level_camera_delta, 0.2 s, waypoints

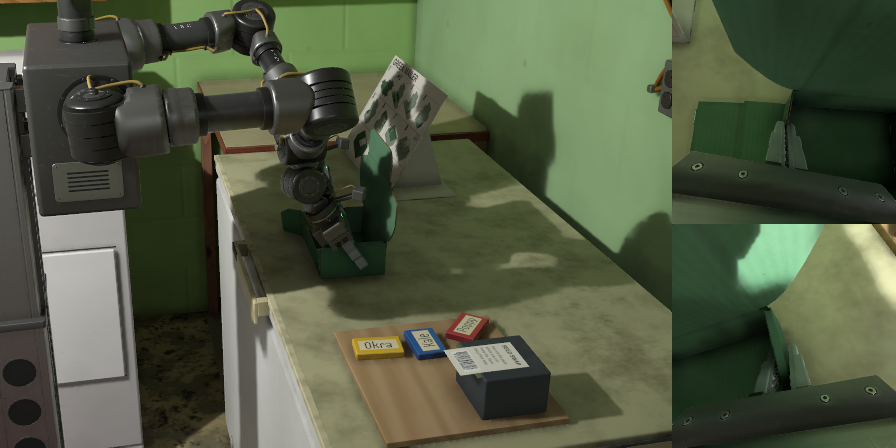R 62 833 1739, 57 82 7, 12 0 -99, 14. L 21 814 1952, 50 87 2, 5 -1 -100, 1. Base. Camera 870, 1 40 92, 100 -1 0

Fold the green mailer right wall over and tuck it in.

R506502505500501500499 L498512497500502506499 B500500500
